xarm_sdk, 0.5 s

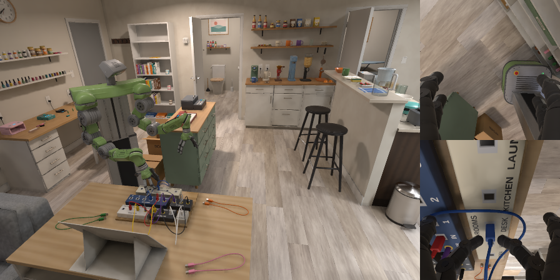R 535 16 854, 28 26 -93, -69 73 0, 126, tips 18 -82 143, 18 82 143, -18 18 146, -18 -18 147. L 363 386 941, 0 0 -100, 0 -100 0, 126, tips 18 74 147, 18 -74 147, -18 -74 147, -18 74 147. Base. Camera 1777 -419 1775, -73 53 -43, 60 80 -4
right.set_servo_cartesian([534.8, 16.3, 854.1, -180.0, 22.3, -136.7])
right.set_gripper_position(850)
right.move_thumb(18.2, -82.1, 142.9)
right.move_index(18.4, 81.7, 143.2)
right.move_middle(-18.4, 18.3, 146.2)
right.move_ring(-18.4, -18.1, 146.7)
left.set_servo_cartesian([362.7, 386.0, 941.3, 180.0, 0.1, 0.0])
left.set_gripper_position(850)
left.move_thumb(18.4, 74.0, 146.6)
left.move_index(18.4, -74.1, 146.5)
left.move_middle(-18.4, -74.1, 146.5)
left.move_ring(-18.4, 74.1, 146.5)
base.move(0.0, 0.0, 0.0)

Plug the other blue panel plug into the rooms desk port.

right.set_servo_cartesian([522.4, 4.2, 896.1, -179.9, 22.3, -136.6])
right.set_gripper_position(847)
right.move_thumb(18.2, -82.9, 142.6)
right.move_index(18.4, 82.1, 142.9)
right.move_middle(-18.4, 18.5, 146.3)
right.move_ring(-18.4, -17.9, 146.8)
left.set_servo_cartesian([362.8, 385.8, 941.2, 180.0, 0.0, 0.0])
